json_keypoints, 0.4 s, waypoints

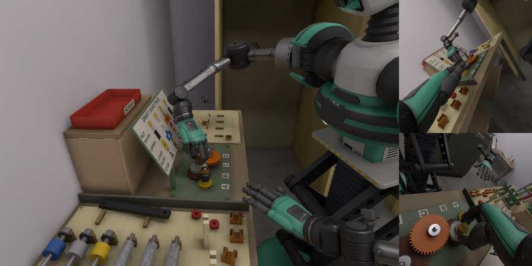R 454 -190 77, 0 -1 -100, -32 95 -1, 28, tips 15 26 124, 24 68 125, 6 70 126, -10 43 56, -22 42 51. L 320 109 52, 16 -44 -88, -31 83 -47, 28, tips 55 -104 74, 26 -141 100, 5 -153 102, -18 -145 97, -40 -122 85. Base. Camera 575 507 547, -16 -87 -47, -98 20 -3
{"right": {"points": [453.5, -189.1, 196.9, 461.4, -212.9, 77.1, 446.0, -166.9, 76.7], "thumb": [14.7, 25.6, 124.0], "index": [24.0, 67.9, 125.3], "middle": [5.9, 70.4, 125.8], "ring": [-9.6, 42.8, 56.3], "little": [-21.8, 41.9, 51.1]}, "left": {"points": [301.1, 161.4, 158.2, 312.5, 128.5, 40.8, 327.7, 88.5, 63.5], "thumb": [55.4, -103.6, 74.4], "index": [26.1, -140.7, 100.5], "middle": [4.6, -153.4, 101.9], "ring": [-17.9, -145.0, 97.2], "little": [-39.9, -122.5, 85.4]}, "base": [0.0, 0.0, 0.000]}

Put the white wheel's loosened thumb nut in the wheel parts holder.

{"right": {"points": [453.6, -188.8, 197.4, 441.2, -211.7, 77.5, 465.2, -166.7, 77.3], "thumb": [14.7, 24.0, 124.0], "index": [24.0, 69.5, 125.3], "middle": [5.8, 70.8, 125.8], "ring": [-9.6, 39.8, 61.0], "little": [-21.4, 39.5, 55.7]}, "left": {"points": [300.4, 161.7, 158.4, 312.1, 129.2, 40.9, 327.5, 89.4, 63.4], "thumb": [55.8, -103.8, 73.6], "index": [26.4, -143.4, 97.0], "middle": [4.9, -153.0, 102.0], "ring": [-18.1, -144.7, 97.1], "little": [-39.6, -122.2, 85.2]}, "base": [0.1, 0.1, 0.000]}
